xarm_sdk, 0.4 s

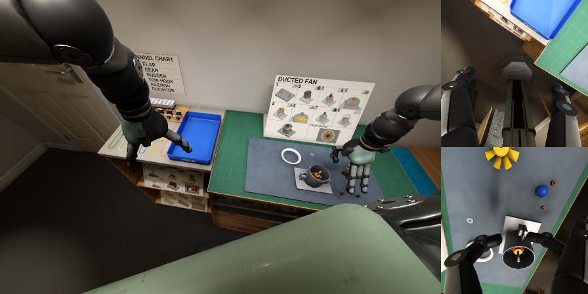R 285 -552 946, 0 1 -100, -99 15 0, 38, tips 0 -29 129, 23 101 131, 0 27 131, -23 98 133. L 405 68 1121, 0 0 -100, 0 -100 0, 126, tips 0 76 145, 23 -74 147, 0 -74 147, -23 -74 147. Base. Camera 125 -22 1470, 59 -17 -79, -28 -96 0
right.set_servo_cartesian([284.8, -551.5, 946.2, -180.0, 0.3, -98.3])
right.set_gripper_position(256)
right.move_thumb(0.0, -28.8, 128.9)
right.move_index(23.0, 101.1, 130.5)
right.move_middle(0.0, 27.0, 131.2)
right.move_ring(-23.0, 98.4, 132.8)
left.set_servo_cartesian([404.8, 68.2, 1121.0, -179.9, 0.2, 0.0])
left.set_gripper_position(850)
left.move_thumb(0.0, 75.7, 144.9)
left.move_index(23.0, -74.0, 146.6)
left.move_middle(0.0, -74.0, 146.6)
left.move_ring(-23.0, -74.0, 146.6)
base.move(0.0, 0.0, 0.0)

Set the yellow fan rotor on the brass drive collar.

right.set_servo_cartesian([277.2, -664.4, 919.1, -179.9, -0.3, -95.5])
right.set_gripper_position(262)
right.move_thumb(0.0, -29.4, 129.1)
right.move_index(23.0, 103.2, 128.5)
right.move_middle(0.0, 27.2, 131.1)
right.move_ring(-23.0, 102.9, 128.5)
left.set_servo_cartesian([405.4, 67.2, 1120.8, -179.8, 0.1, 0.0])
base.move(0.0, -0.1, 0.0)
